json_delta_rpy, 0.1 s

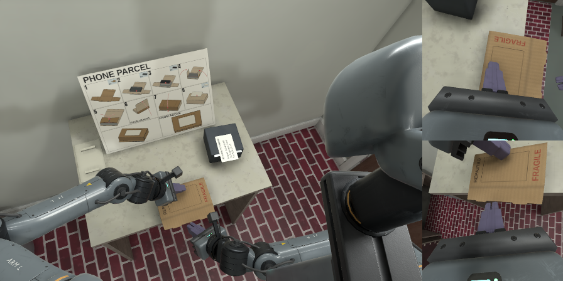R 268 136 865, 47 51 -72, 57 -80 -19, 2. L 397 181 857, 26 -52 -81, -94 -33 -9, 0. Base. Camera 94 155 1826, 45 -7 -89, 1 -100 8

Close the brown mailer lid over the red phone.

{"right": {"position": {"x": 0.5, "y": 0.8, "z": -0.3}, "rotation": {"roll": 0.0, "pitch": 4.0, "yaw": -0.8}, "grip": 0.00}}
